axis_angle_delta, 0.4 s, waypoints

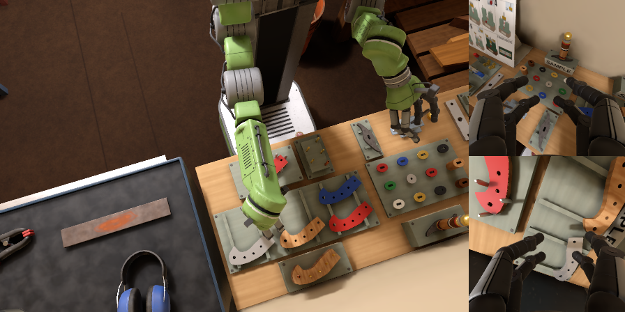R 536 -272 73, -1 1 -100, 91 42 -1, 65, tips 18 -11 146, 18 69 147, -18 52 147, -18 -10 147. L 460 180 230, 68 36 -64, 47 -88 0, 60, tips 18 38 147, 18 -38 147, -18 -20 147, -18 20 147. Base. Camera 637 -368 1082, -28 8 -96, 30 95 -1

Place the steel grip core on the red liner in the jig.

right position: 5.9 -3.4 -1.8; rotation: -0.56 -0.83 -0.04 0.7; gripper: 6.4; thumb: 0.0 0.0 0.0; index: 0.0 0.0 0.0; middle: 0.0 0.0 0.0; ring: 0.0 0.0 0.0
left position: 0.1 0.0 0.0; rotation: 0.99 -0.06 0.14 0.1; gripper: 5.9; thumb: 0.0 0.0 0.0; index: 0.0 0.0 0.0; middle: 0.0 0.0 0.0; ring: 0.0 0.0 0.0
base: 0.0 0.0 0.0
